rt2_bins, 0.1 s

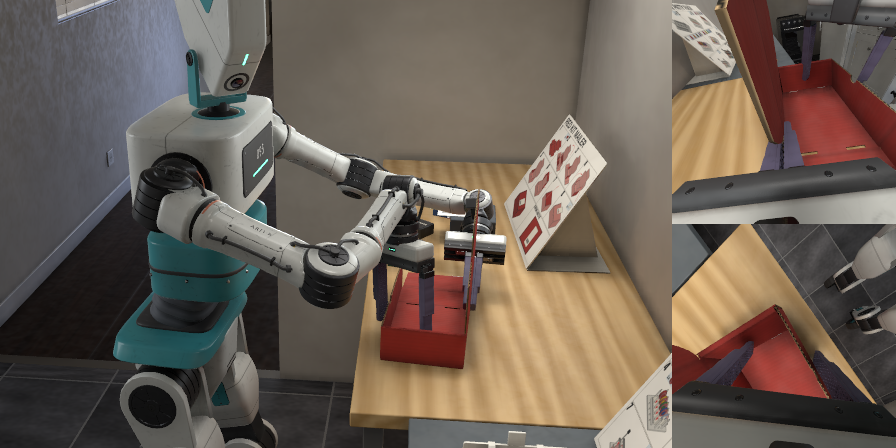R 439 -46 45, 8 -12 -99, -77 63 -14, 110. L 562 78 36, -1 -87 -49, -100 1 0, 3. Base. Camera 571 -1453 830, -17 91 -38, 98 19 1

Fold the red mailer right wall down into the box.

0 127 127 123 126 133 125 35 128 128 128 128 128 128 255 128 128 128
